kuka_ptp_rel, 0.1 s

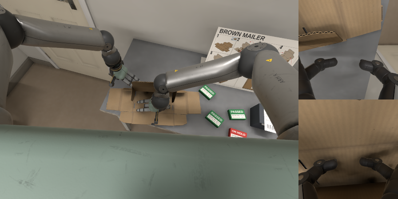R joints 70 13 -116 101 -60 -38 85, 402 -21 4, 23 3 -97, -1 100 3, 40, tips 0 -29 129, 23 103 129, 0 28 131, -23 103 129. L joints 85 29 -122 88 -52 -7 40, 544 184 45, 9 -3 -100, 32 95 0, 40, tips 0 30 129, 23 -102 130, 0 -28 131, -23 -103 129. Torso joints 846. Base. Head 3 66. Camera 112 5 749, 41 2 -91, 5 -100 0

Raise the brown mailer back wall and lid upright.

R: GRIP(43.8)
L: PTP_REL {A1 0.13, A2 0.14, A3 0.13, A4 -0.06, A5 0.09, A6 0.17, A7 -0.28}
L: SET_index({index_x 0.0, index_y -0.5, index_z -0.9})
